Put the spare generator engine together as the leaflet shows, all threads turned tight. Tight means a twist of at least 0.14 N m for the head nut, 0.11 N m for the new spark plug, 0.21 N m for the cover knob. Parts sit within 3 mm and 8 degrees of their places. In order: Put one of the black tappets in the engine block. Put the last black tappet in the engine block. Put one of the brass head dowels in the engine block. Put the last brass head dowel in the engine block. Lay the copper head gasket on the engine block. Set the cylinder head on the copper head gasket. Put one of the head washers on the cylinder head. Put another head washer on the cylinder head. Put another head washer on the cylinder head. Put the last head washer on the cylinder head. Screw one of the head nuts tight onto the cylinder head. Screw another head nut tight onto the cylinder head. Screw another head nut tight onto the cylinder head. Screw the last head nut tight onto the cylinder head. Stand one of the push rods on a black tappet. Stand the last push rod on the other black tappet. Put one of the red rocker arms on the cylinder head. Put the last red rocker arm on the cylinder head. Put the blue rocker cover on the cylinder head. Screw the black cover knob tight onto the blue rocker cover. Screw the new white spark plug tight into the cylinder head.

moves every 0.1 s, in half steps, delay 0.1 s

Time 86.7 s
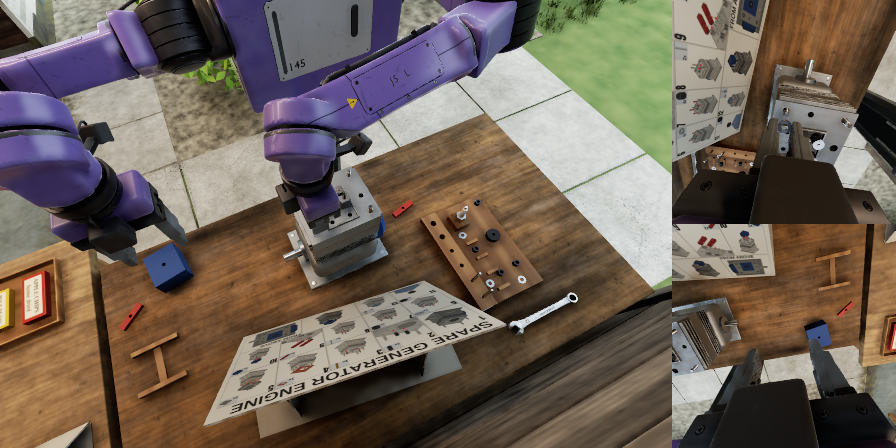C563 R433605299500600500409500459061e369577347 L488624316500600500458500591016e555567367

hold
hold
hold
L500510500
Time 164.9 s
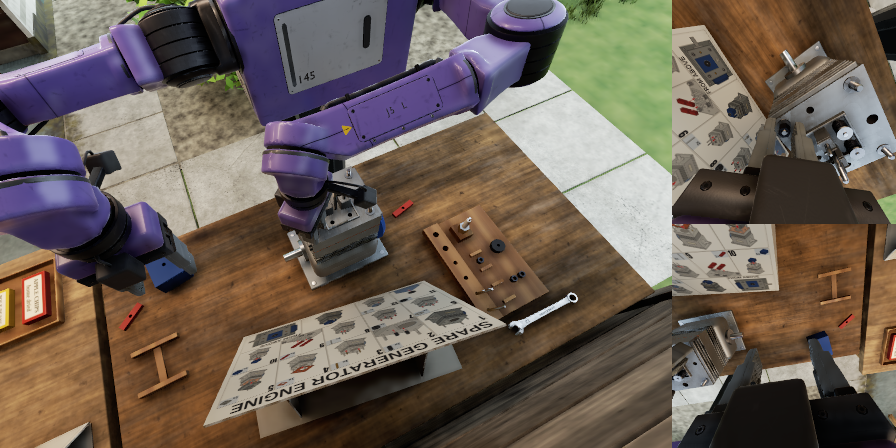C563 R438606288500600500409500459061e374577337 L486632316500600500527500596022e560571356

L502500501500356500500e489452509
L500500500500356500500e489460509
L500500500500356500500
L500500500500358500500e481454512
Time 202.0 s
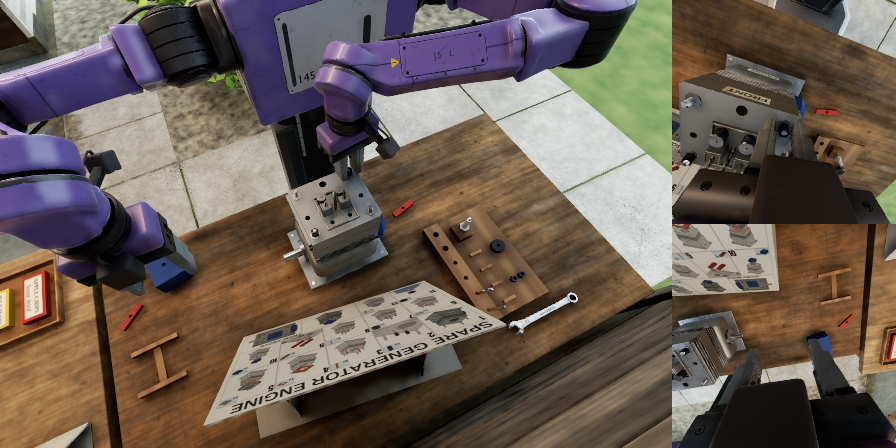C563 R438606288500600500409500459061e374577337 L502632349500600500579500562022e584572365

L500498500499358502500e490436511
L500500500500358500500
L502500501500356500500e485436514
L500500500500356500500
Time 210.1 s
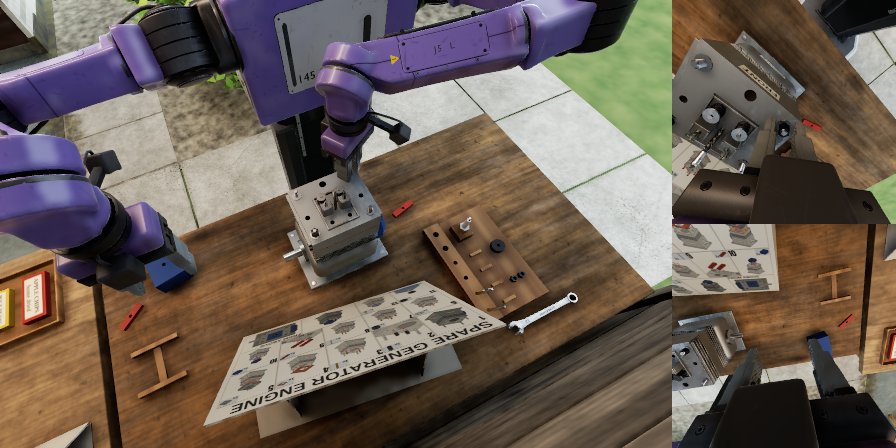C563 R438606288500600500409500459061e374577337 L502632349500600500547500589022e584566366

L499498502500358500500e481436512
L500500500500356500500
L500500500500356500500e477436518
L502500501500356500500
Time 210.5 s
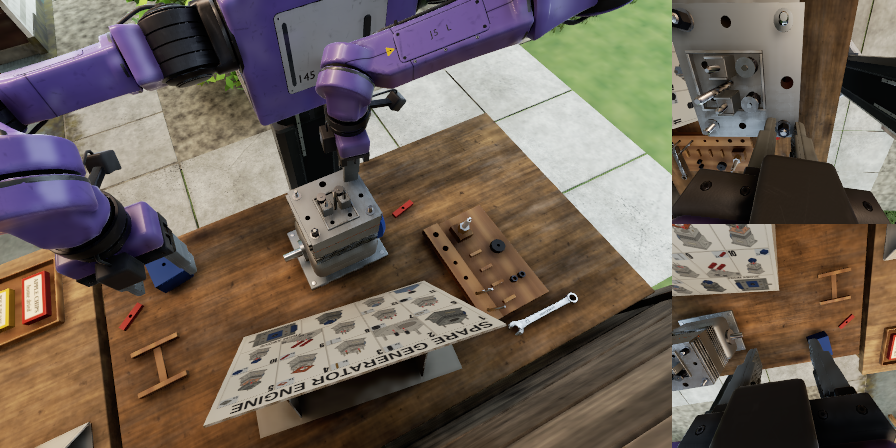C563 R438606288500600500409500459061e374576337 L502632349500600500466501594022e580554368

L500500500500358500500e469436523
L500500500499358502500
L500500500499358502500e461436527
L500498500499356502500
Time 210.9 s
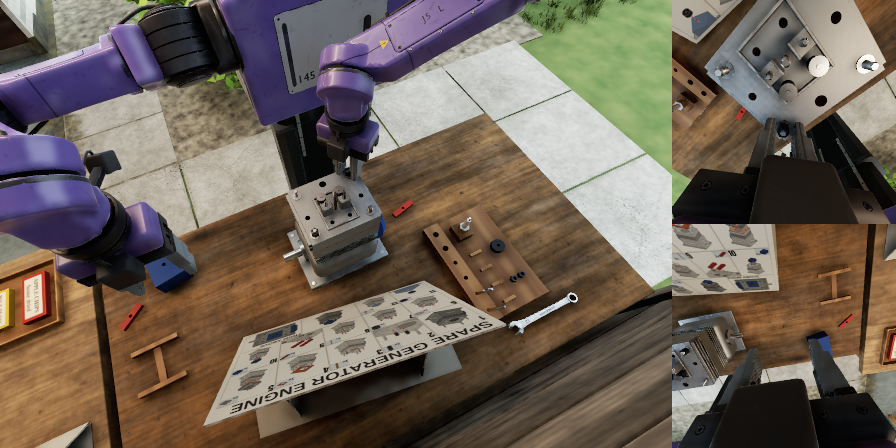C563 R438606288500600500409500459061e374577337 L502632349500600500407501537022e575543372

L499498502502356501500e451440532
L500498500500358500500
L500500500500358500500e443446537
L502500501500366500500
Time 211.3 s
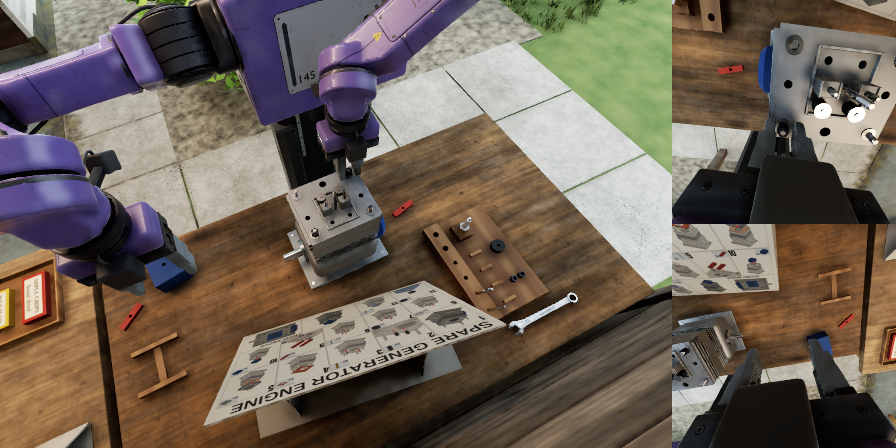C563 R438606288500600500409500459061e374577337 L502632349500600500410500456022e566532378

L502500501500404500500
L502500501500448500500
hold
L500500500
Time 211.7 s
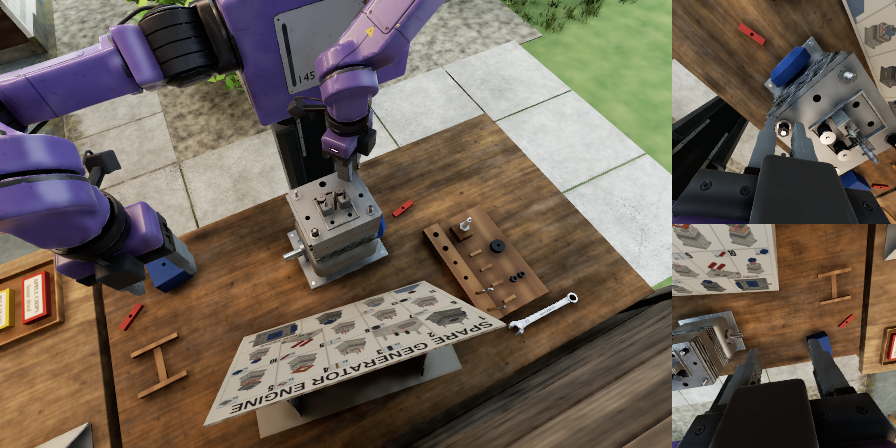C563 R438606288500600500409500459061e374577336 L502632349500600500453500412022e558525383

hold
hold
L500500500500502500478
hold
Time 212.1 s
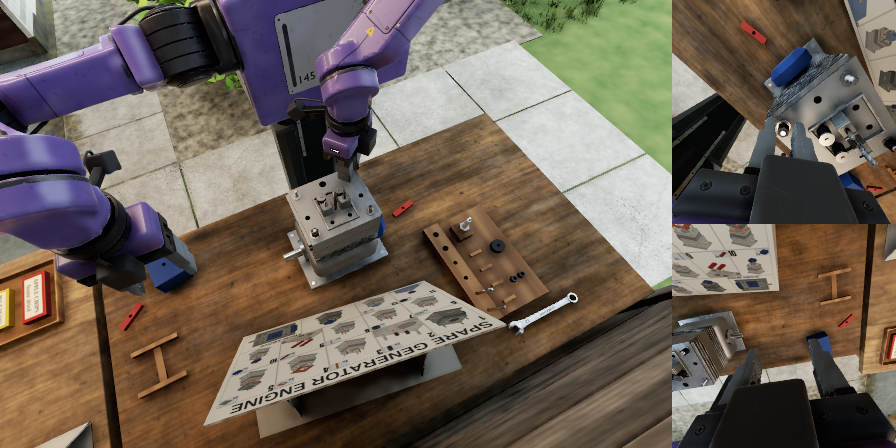C563 R438606288500600500409500459061e374577336 L502632349500600500454500411022e558525383

hold
hold
L500500500500524500500e518510489
L500500500500568500500
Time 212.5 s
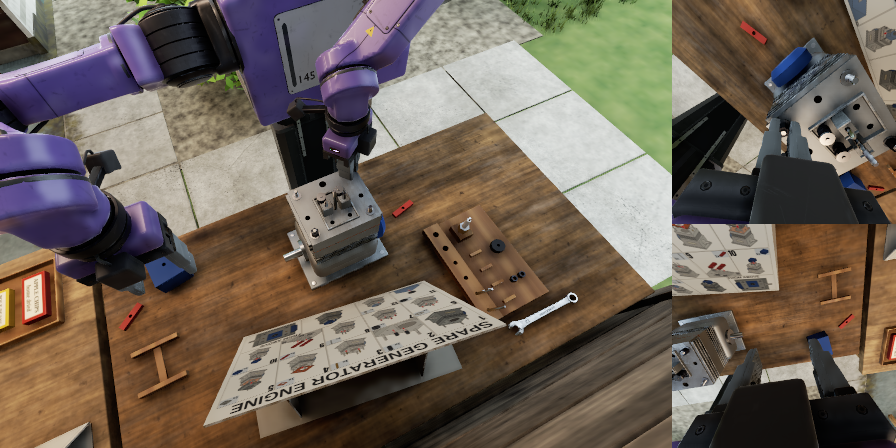C563 R438606288500600500409500459061e374577337 L502632349500600500454500411012e558525383

L500500500500610500500e556544466
L500500500500636500500
L500500500499642502500e564564461
L500500500502644501500
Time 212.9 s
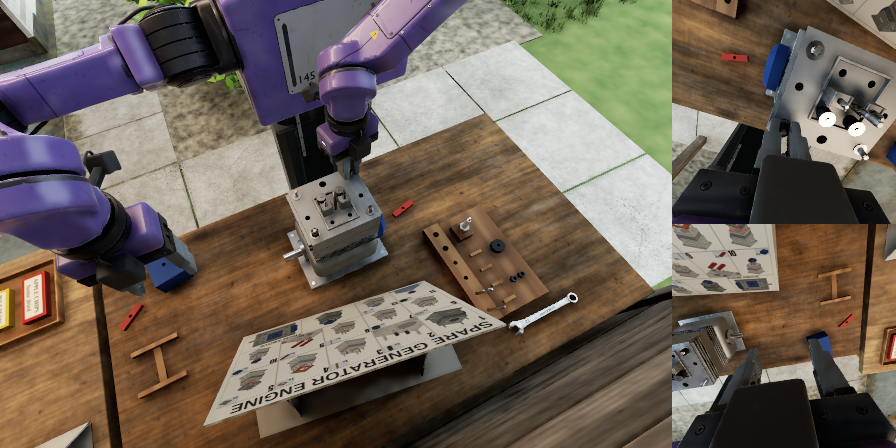C563 R438606288500600500409500459061e374577337 L502632349501600500411500454012e565530379

L500500500502642501500e557570464
L500500500502642501500
L500500500502642501500e546574471
L500500500500642500500
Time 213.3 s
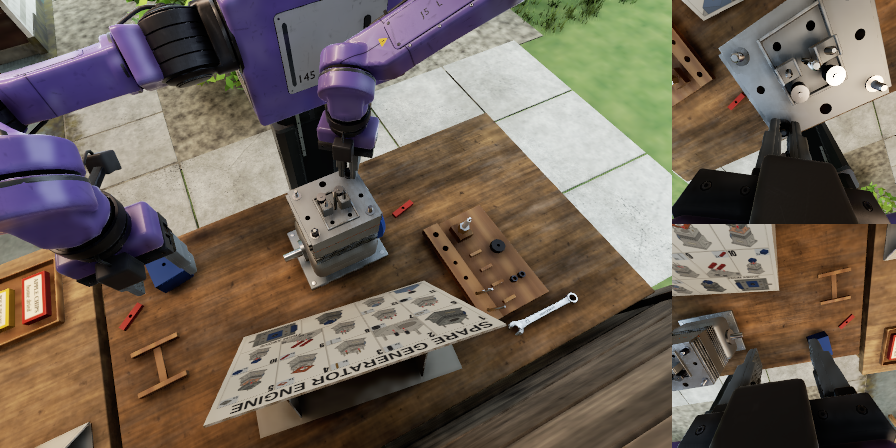C563 R438606288500600500409500459061e374577337 L502632349500600500406501535012e574541373

L500500500500644500500e536574476
L500500500500644500500
L498500499500644500500e525572481
L498500499500642500500
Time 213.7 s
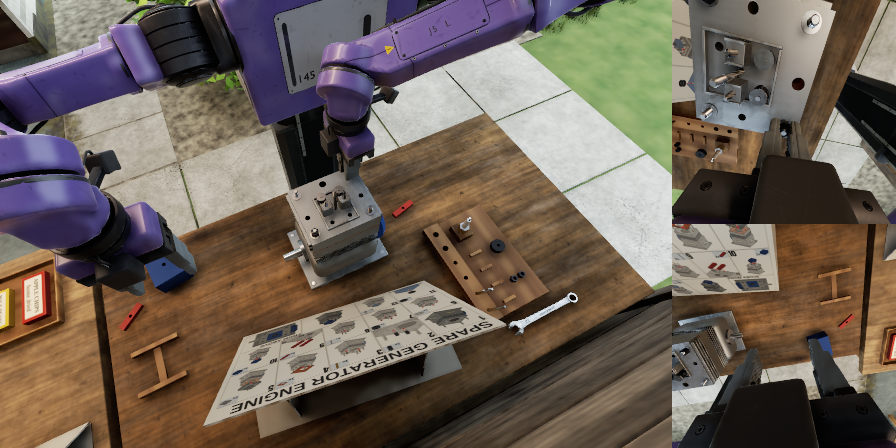C563 R438606288500600500409500459061e374576337 L502632349500600500464501593012e580553369

L498500499500642500500e518572485
L498500499500642500500
L500500500500644500500e512572489
L500500500500644500500
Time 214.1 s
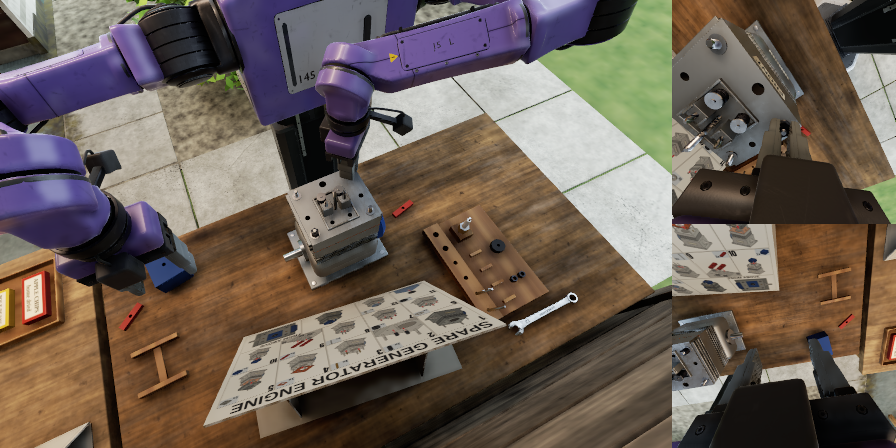C563 R438606288500600500409500459061e374577337 L502632349500600500545500589012e583564366

L500500500500644500500e506570494
L500500500500642500500e503570492
L500500500500642500500
L500500500500642500500e495570496
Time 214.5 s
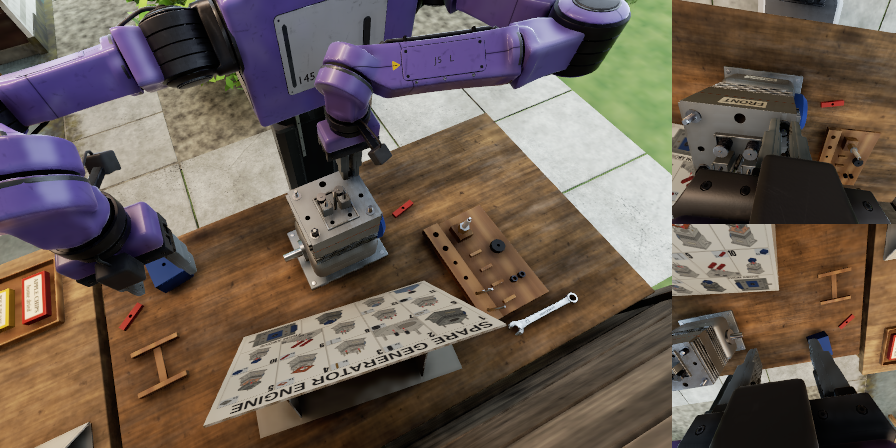C563 R438606288500600500409500459061e374577336 L502632349500600500596500526012e585576365

L500500500500644500500
L500500500500644500500e494568500
L500500500500644500500e489564501
L500500500500642500500e489566502
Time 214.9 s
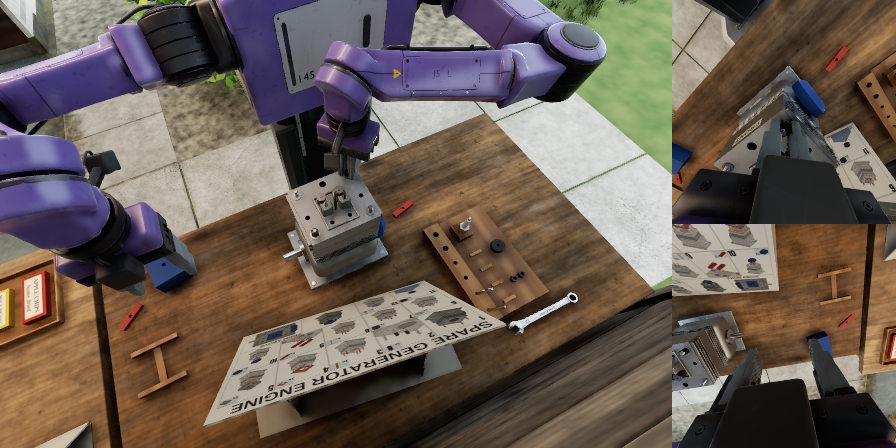C563 R438606288500600500409500459061e374576337 L502632349500600500584500446012e584587365

L500500500500642500500
L500500500500644500500e481566506
L500500500500644500500
L500500500500644500500e476564509
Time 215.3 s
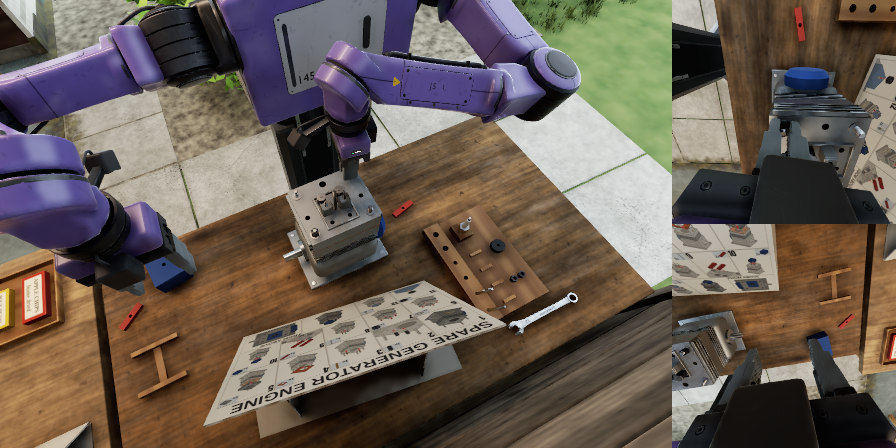C563 R438606288500600500409500459061e374577336 L502632349500600500516500401012e582598365

L500500500500618500500
L500500500500574500500
hold
hold
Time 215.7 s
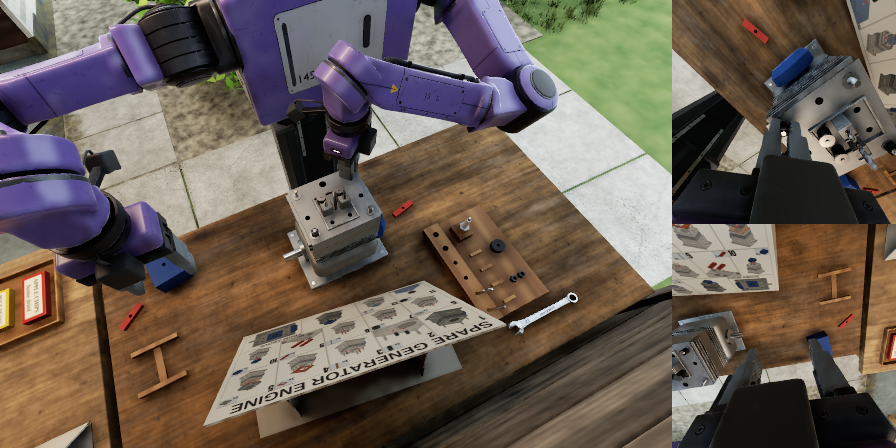C563 R438606288500600500409500459061e374577337 L502632349500600500455500411012e579607366

hold
hold
L500500500500500500510
hold
hold
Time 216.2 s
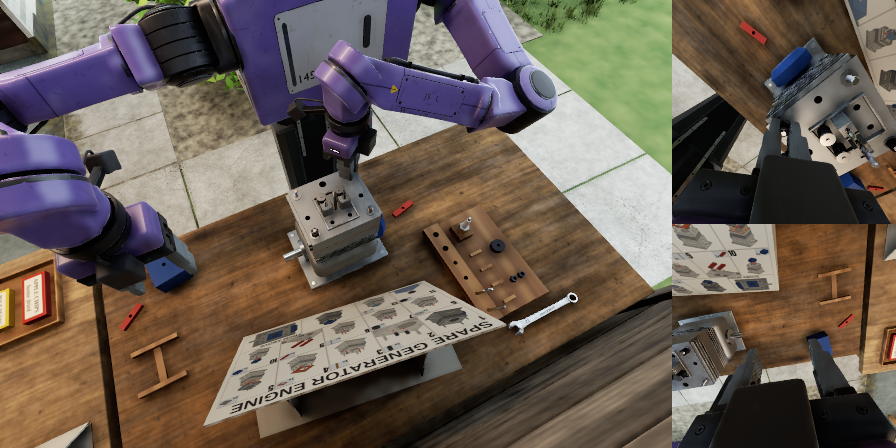C563 R438606288500600500409500459061e374577337 L502632349500600500454500411021e579607366

hold
L500500500500474500500
L500500500500430500500
L500500500500388500500e517456493
L500498500500366500500
